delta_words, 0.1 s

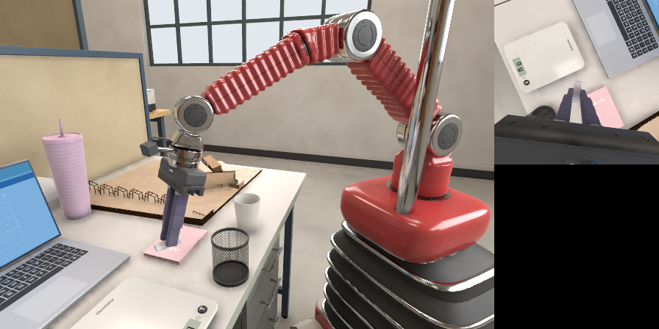R -172 357 565, -22 96 -16, -60 -1 80, 19. Camera 1207, 0 32 95, 100 1 0

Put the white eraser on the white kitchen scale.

R left 2 down 1 near 34 ccw 10 close 18
